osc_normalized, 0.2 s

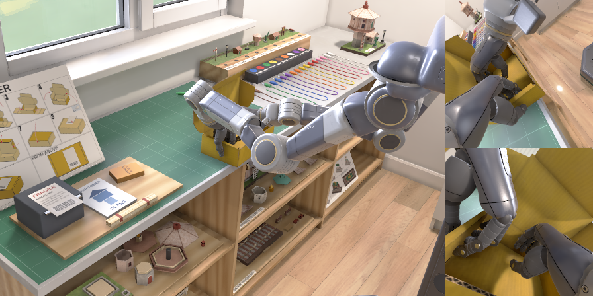R 625 -3 792, 41 2 -91, 91 4 41, 23, tips 15 28 124, 21 66 125, 4 66 125, -12 67 122, -28 69 109. L 580 104 793, 0 7 -100, -1 100 7, 3, tips 20 -42 122, 27 -60 125, 5 -60 124, -12 -59 121, -27 -60 109. Base. Camera -199 1167 1572, 51 -70 -50, -78 -62 6

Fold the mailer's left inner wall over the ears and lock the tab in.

[0.082, -0.004, 0.000, 0.001, 0.002, -0.037, 0.51, 0.000, 0.000, 0.000, 0.000, 0.000, 0.000, 0.000, 0.000, 0.000, 0.000, 0.000, 0.000, 0.000, 0.000, 0.000, 0.090, 0.004, 0.004, 0.010, 0.001, -0.033, 0.99, 0.000, 0.000, 0.000, 0.000, 0.000, 0.000, 0.000, 0.000, 0.000, 0.000, 0.000, 0.000, 0.000, 0.000, 0.000, -0.002, 0.001, 0.001]
